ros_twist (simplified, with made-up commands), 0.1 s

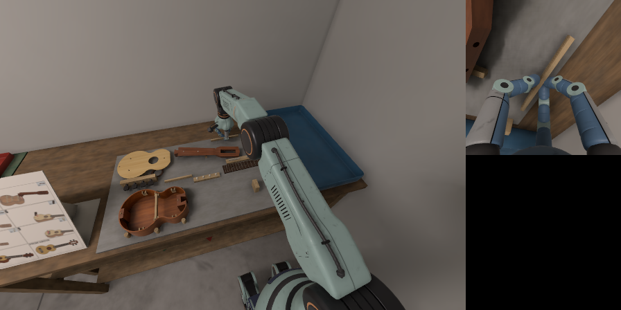R 697 63 30, 9 1 -100, 100 1 9, 4, tips 0 -14 146, 6 5 146, -7 5 146. Base. Camera 48 190 667, 62 -16 -77, -26 -97 0

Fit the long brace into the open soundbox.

twist: {linear: {x: 0.000, y: 0.000, z: 0.010}, angular: {x: 0.00, y: 0.00, z: 0.00}}
gripper: {position: 0.000}
thumb: {thumb_x: 0.000, thumb_y: 0.000, thumb_z: 0.000}
index: {index_x: 0.000, index_y: 0.000, index_z: 0.000}
middle: {middle_x: 0.000, middle_y: 0.000, middle_z: -0.010}
cmd_vel: {linear: {x: 0.000, y: 0.000}, angular: {z: 0.00}}
